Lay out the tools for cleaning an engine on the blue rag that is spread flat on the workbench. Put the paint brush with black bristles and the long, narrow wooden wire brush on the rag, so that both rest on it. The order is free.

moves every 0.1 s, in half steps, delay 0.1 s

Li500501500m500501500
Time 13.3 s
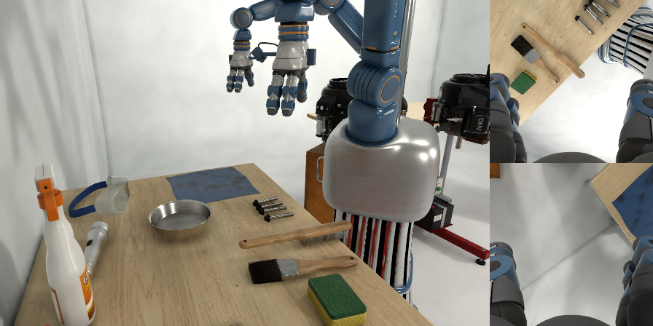C521 R496545572500600500457500410115t500428616i515570617m485570617e571475585 L521534433500600500544500590115t500572616i515429617m485429617e580458478

L506518497500492500500t500495500i500506500m500506500
L511544492500480500500t500488500i500512500m500512500
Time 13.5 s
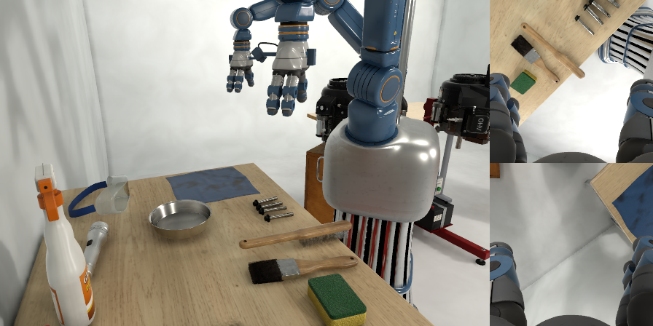C521 R496545572500600500457500410115t500428616i515570617m485570617e571475585 L522536433500600500541500591115t500571616i515431618m485431618e580458478

L516566488500470500500t500488500i500512500m500512500
L518574485500466500500t500489499i500511499m500511499
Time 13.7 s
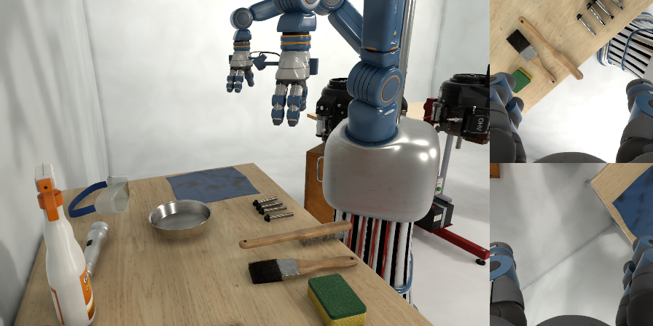C521 R496545572500600500457500410115t500428616i515570617m485570617e570475585 L523543432500600500531500595101t500563617i515439618m485439618e579458477

L518576483500464500500t500490499i500511499m500511499
L520576485500464500500t500489500i500511500m500511500
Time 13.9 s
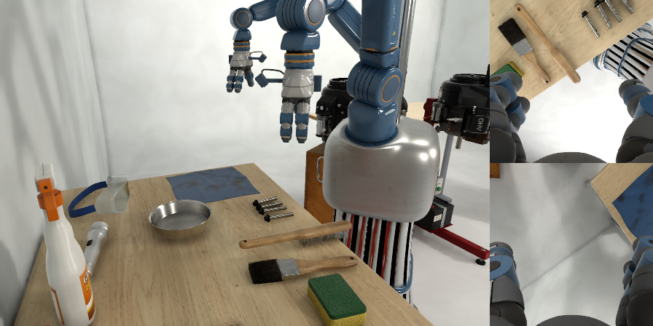C521 R496545572500600500457500410115t500428616i515570617m485570617e570475585 L525549431500600500521500598093t500559616i515443618m485443618e577459476

L520578485500466500500t500488500i500512500m500512500
L518578485500466500500t500488500i500512500m500512500
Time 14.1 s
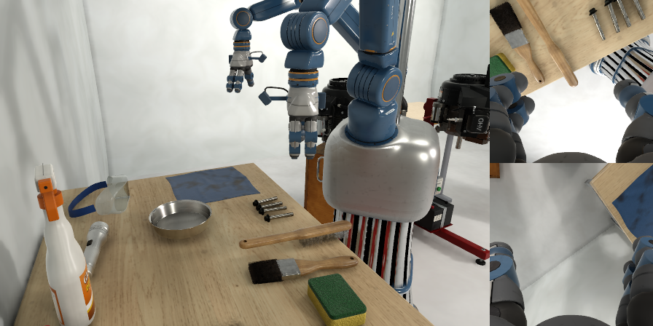C521 R496545572500600500457500410115t500428616i515570617m485570617e570475585 L527560429500600500505499600078t500552616i515451617m485451617e572461472

L518576485498464500500t500488500i500512500m500512500
L520576485498464500500i500508500m500508500
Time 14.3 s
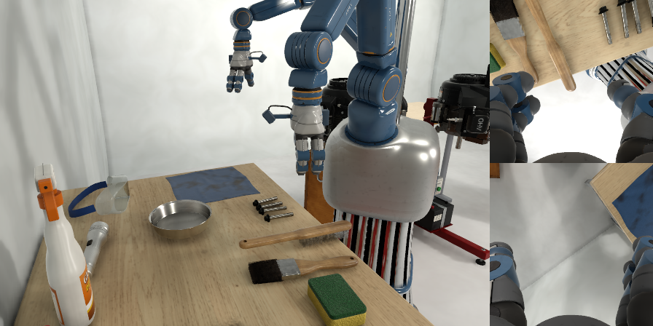C521 R496545572500600500457500410115t500428616i515570617m485570617e570475585 L529569427501600500491500600065t500545616i515457617m485457617e569463469

L518572485500468502500t500495499
L516566488500470500500t500498500i500502500m500502500
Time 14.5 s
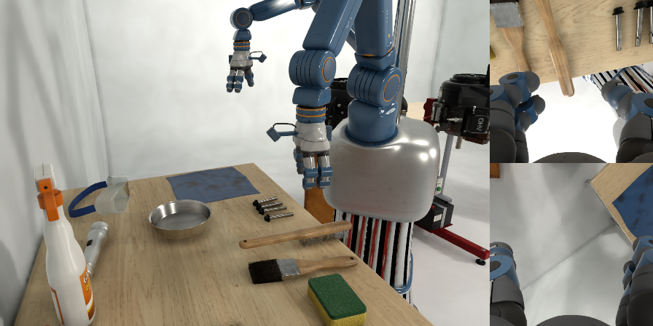C521 R496545572500600500457500410115t500428616i515570617m485570617e570475585 L531577425500600500478500598057t500541616i515461617m485461617e565466466

L511544490500480500500t500498500i500502500m500502500
L506518497498492500500t500491499i500507499m500507499
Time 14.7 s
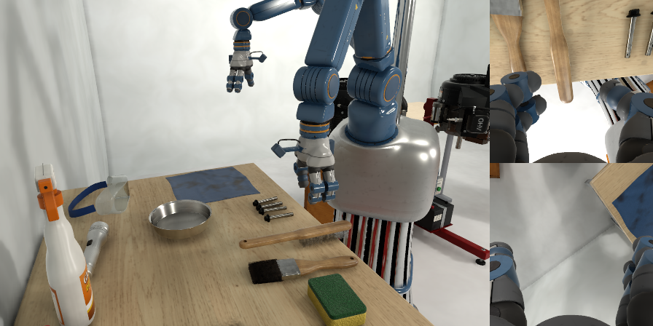C521 R496545572500600500457500410115t500428616i515570617m485570617e570475585 L533583424500600501470500595056t500540616i515461617m485462617e562468463

Lt500497500i500503500m500503500
L500498502500500500500t500495499i500504499m500504499
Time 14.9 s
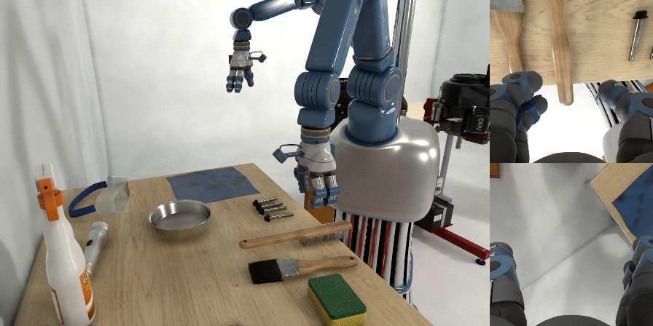C521 R496545572500600500457500410115t500428616i515570617m485570617e570475585 L533583424500600500469500595049t500536615i515465617m485465617e562468463

L500498500t500501500i500499500m500499500
Li500499500m500499500
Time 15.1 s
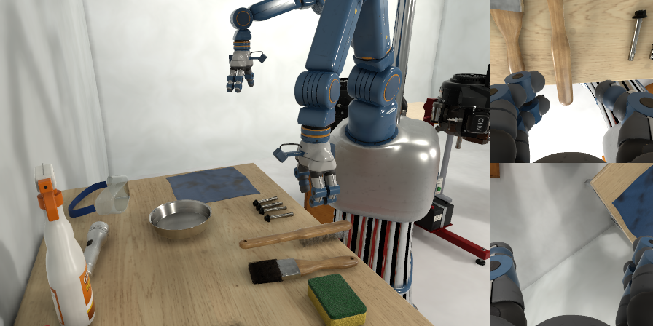C521 R496545572500600500457500410115t500428616i515570617m485570617e570475585 L533583424500600500469500595047t500535615i515465617m485465617e562468463

L507516495
L517544490
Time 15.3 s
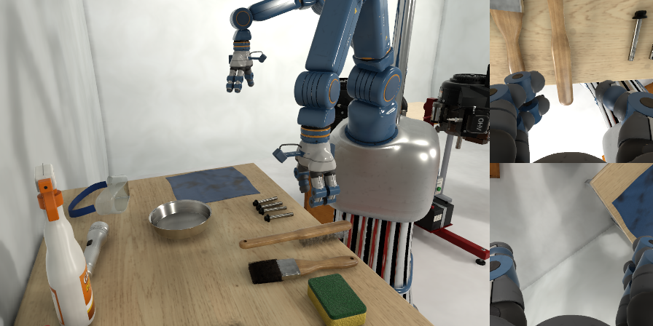C521 R496545572500600500457500410115t500428616i515570617m485570617e570475585 L533584424500600500469500595049t500536615i515465617m485465617e561469463

L520564487
L517568490500498500500
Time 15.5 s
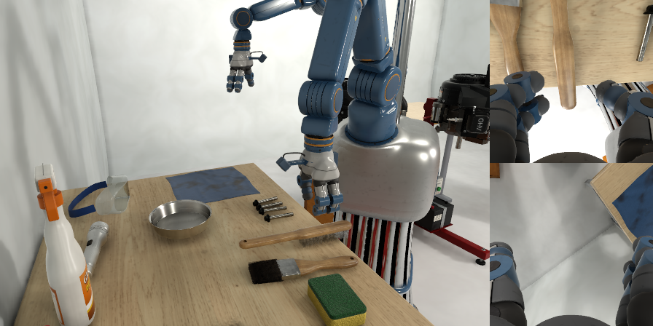C521 R496545572500600500457500410115t500428616i515570617m485570617e570475585 L535591422500600500469500595050t500536615i515464617m485464617e558473459

L511560494
L506550499
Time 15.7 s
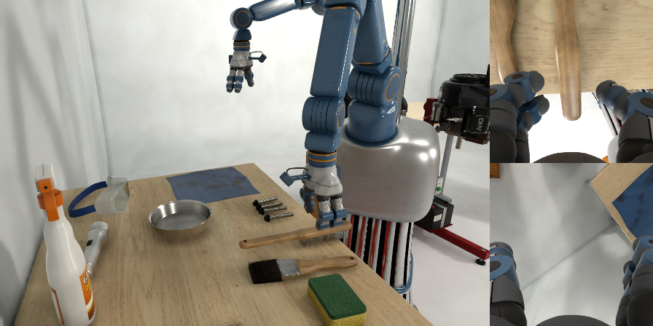C521 R496545572500600500457500410115t500428616i515570617m485570617e570475585 L537598422501600500468500595050t500537615i515464617m485464617e555477456

L502538500
L500528500
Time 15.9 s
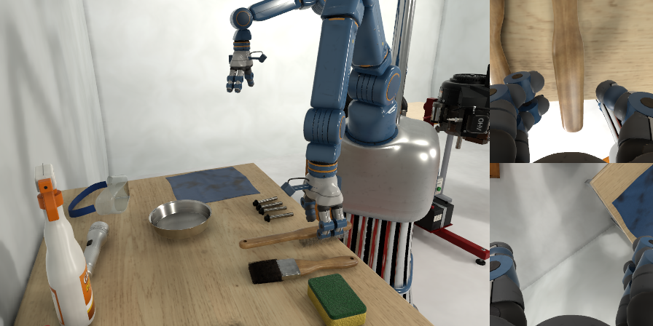C521 R496545572500600500457500410115t500428616i515570617m485570617e570475585 L537603422500600500468500595050t500537615i515464617m485464617e553480453

L500518500
hold
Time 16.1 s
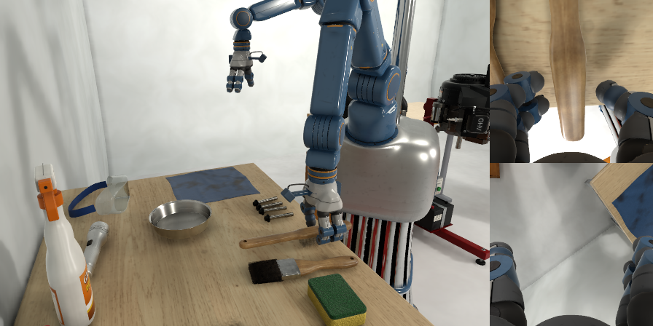C521 R496545572500600500457500410115t500428616i515570617m485570617e570475585 L537605422500600500469500595050t500537615i515464617m485464617e553481452

hold
hold
hold
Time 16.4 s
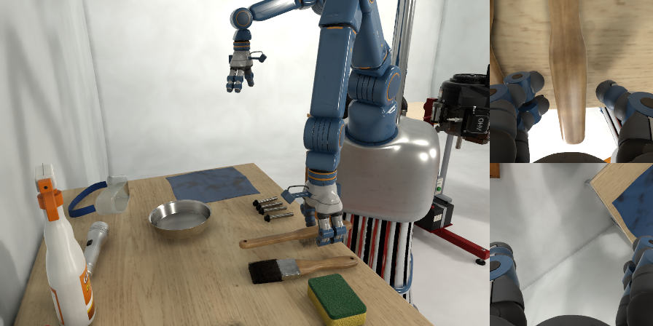C521 R496545572500600500457500410115t500428616i515570617m485570617e570475585 L537605422500600500469500595050t500537615i515464617m485464617e553481452

Lt500498500i500503500m500503500
Lt500496500i500504500m500504500
Li500504500m500504500
Lt500496500i500504500m500504500
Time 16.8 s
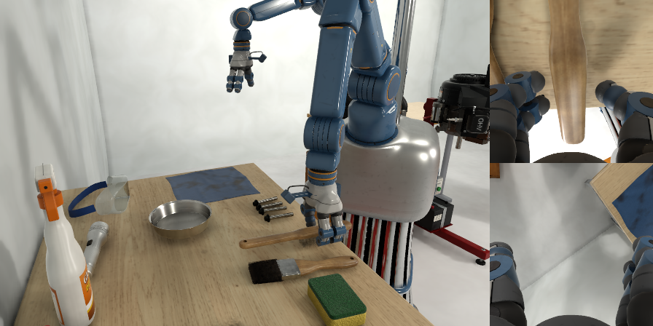C521 R496545572500600500457500410115t500428616i515570617m485570617e570475585 L537605422500600500469500595046t500535615i515466617m485466617e553481452

Lt500496500i500504500m500504500
Lt500496500i500504500m500504500
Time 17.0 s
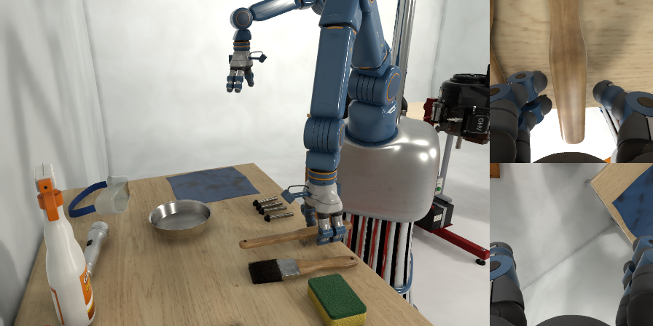C521 R496545572500600500457500410115t500428616i515570617m485570617e570475585 L537605422500600500468500595042t500533615i515468617m485468617e553481452

Lt500496500i500504500m500504500
Lt500496500i500504500m500504500
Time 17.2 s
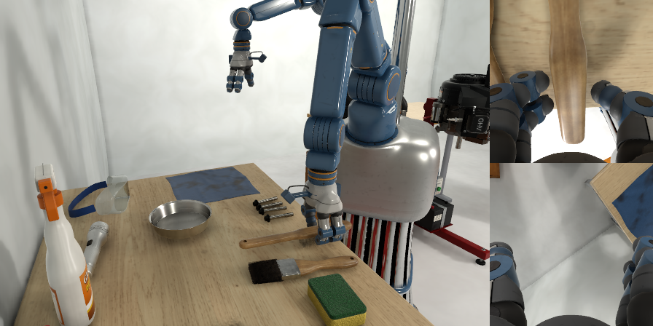C521 R496545572500600500457500410115t500428616i515570617m485570617e570475585 L537605422500600500468500595037t500530615i515470617m485470617e553481452

Lt500496500i500504500m500504500
Lt500496500i500504500m500504500
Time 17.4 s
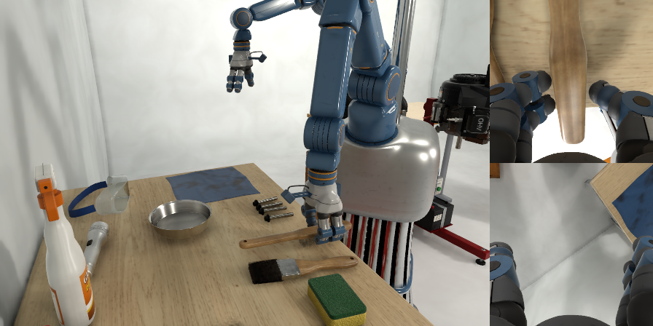C521 R496545572500600500457500410115t500428616i515570617m485570617e570475585 L537605422500600500468500595033t500528615i515472617m485472617e553481452

Lt500496500i500504500m500504500
Lt500496500i500504500m500505500
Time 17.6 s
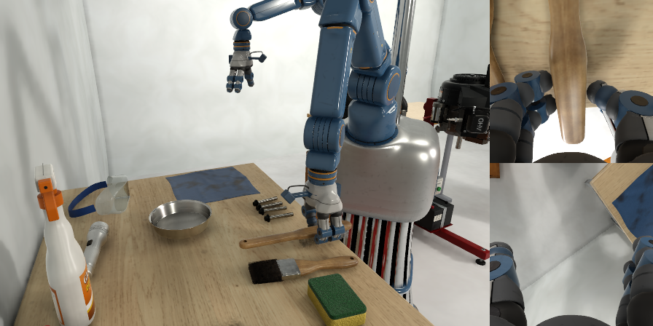C521 R496545572500600500457500410115t500428616i515570617m485570617e570475585 L537605422500600500468500595029t500526615i515474617m485474617e553481452

Lt500501500i500505500
Lt500497499i500502499m500502499
Lt500492496i500506497m500506497
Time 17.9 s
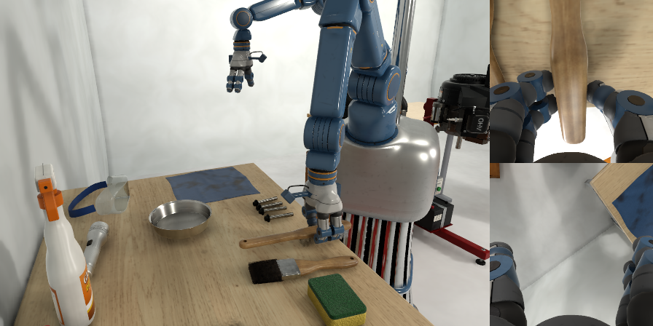C521 R496545572500600500457500410115t500428616i515570617m485570617e570475585 L537605422500600500469500595027t500526616i515477617m485476617e553481452

Lt500485493i500509495m500510495
L500496500t500486493i500510495
L500482500t500486493i500511495m500511495
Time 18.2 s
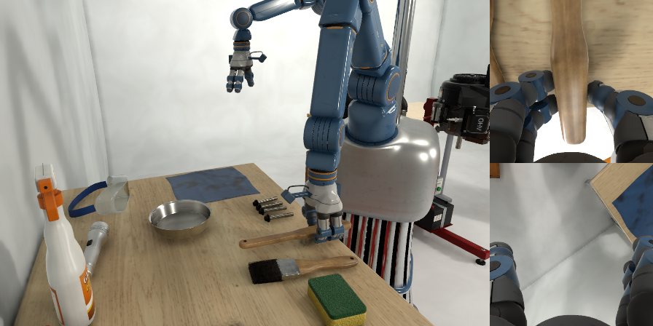C521 R496545572500600500457500410115t500428616i515570617m485570617e570475585 L537605422500600500469500595025t500524615i515477617m485477617e553481452

L500464500
L498442502
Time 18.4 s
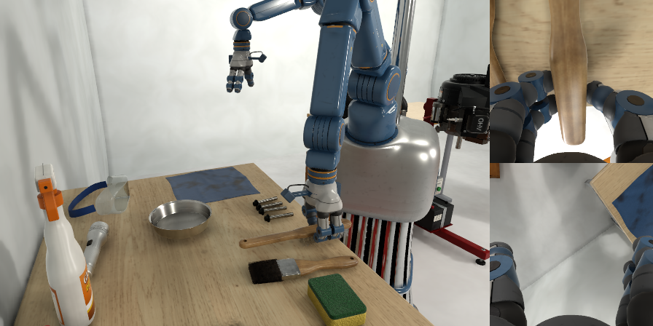C521 R496545572500600500457500410115t500428616i515570617m485570617e570475585 L537602422500600500468500595024t500524615i515477617m485477617e554479454

L497430505
L493432509
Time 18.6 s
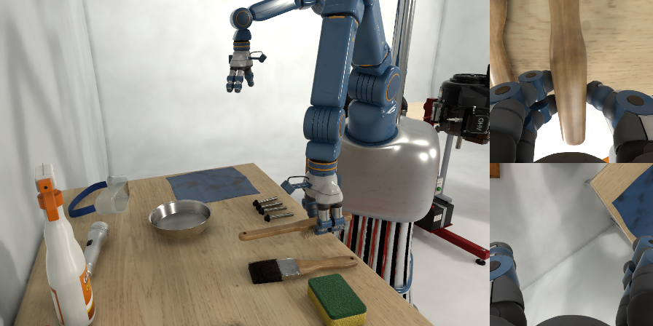C521 R496545572500600500457500410115t500428616i515570617m485570617e570475585 L536596422500600500469500595024t500523615i515477617m485477617e557474458

L489444512
L493468509
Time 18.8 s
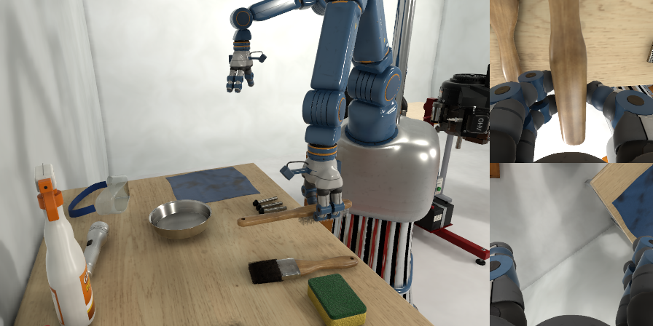C521 R496545572500600500457500410115t500428616i515570617m485570617e570475585 L536589423500600500469500595024t500523615i515477617m485477617e560470462

hold
hold
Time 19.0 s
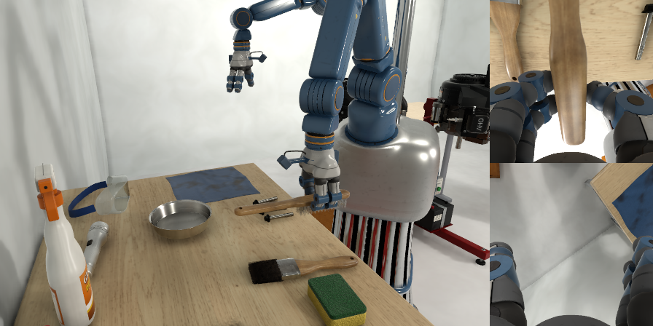C521 R496545572500600500457500410115t500428616i515570617m485570617e570475585 L535586424500600500468500595024t500523615i515477617m485477617e560469462

L496498503
L479490525500504502500
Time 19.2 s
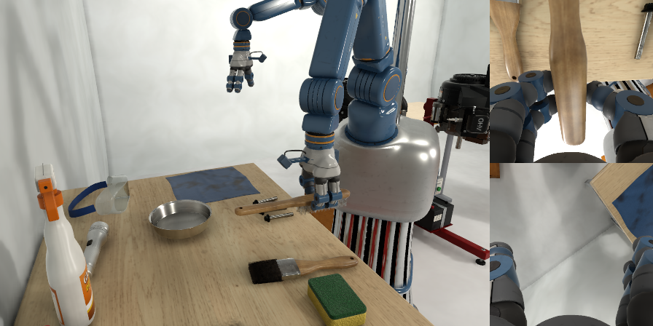C521 R496545572500600500457500410115t500428616i515570617m485570617e570475585 L535586424501600500468500595024t500523615i515477617m485477617e560469462

L461484552500510502500
L447484572500512500500
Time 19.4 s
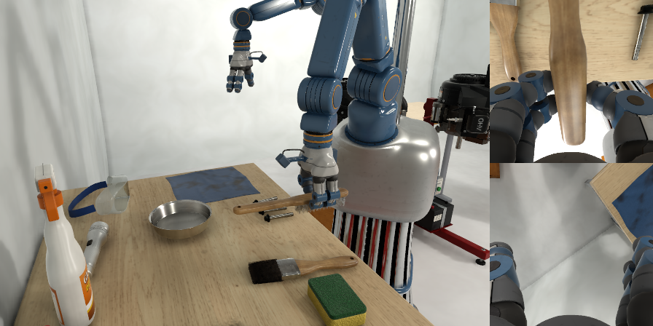C521 R496545572500600500457500410115t500428616i515570617m485570617e570475585 L532585428500600500470500596024t500523615i515477617m485477617e561468465

L439486583500514500500
L433490588500514500500
